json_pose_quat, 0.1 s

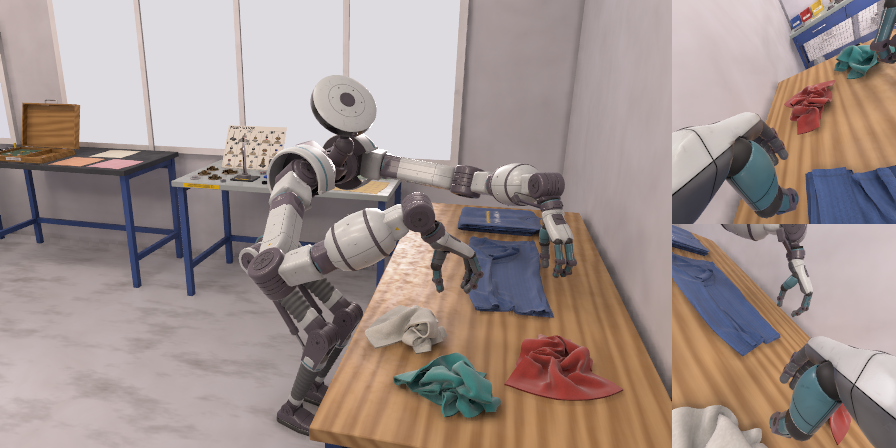R 731 -420 951, 0 0 -100, 79 61 0, 50, tips 21 23 153, 30 93 155, 6 93 155. L 948 -141 946, 0 0 -100, -64 76 0, 50, tips 21 -23 153, 30 -93 154, 6 -93 154. Base. Camera 1130 -1802 1587, -46 83 -31, 87 48 0
{"right": {"position": [0.731, -0.420, 0.951], "rotation": [0.001, -0.440, -0.898, -0.001], "gripper": 0.050, "thumb": [0.021, 0.023, 0.153], "index": [0.030, 0.093, 0.155], "middle": [0.006, 0.093, 0.155]}, "left": {"position": [0.948, -0.141, 0.946], "rotation": [0.001, -0.343, 0.939, -0.001], "gripper": 0.050, "thumb": [0.021, -0.023, 0.153], "index": [0.030, -0.093, 0.154], "middle": [0.006, -0.093, 0.154]}, "base": [0.000, 0.000, 0.000]}

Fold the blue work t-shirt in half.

{"right": {"position": [0.734, -0.393, 0.950], "rotation": [0.001, -0.380, -0.925, -0.001], "thumb": [0.022, 0.023, 0.153], "index": [0.030, 0.094, 0.155]}, "left": {"position": [0.947, -0.142, 0.943], "rotation": [0.001, -0.314, 0.949, -0.001], "middle": [0.006, -0.094, 0.154]}}
